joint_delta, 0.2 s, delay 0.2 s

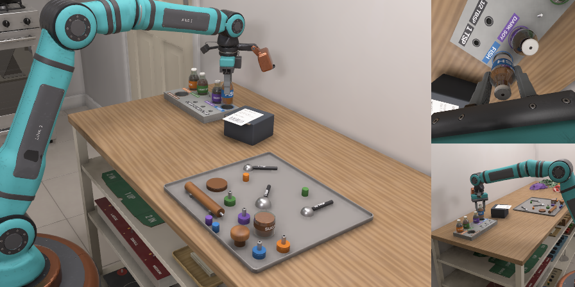R joints -21 21 81 0 78 45, 814 283 98, 0 0 -100, 42 91 0, 41. Base. Camera 275 -1255 680, 28 86 -44, 95 -30 0

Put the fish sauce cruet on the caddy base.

R501499503500498499489 B500500500
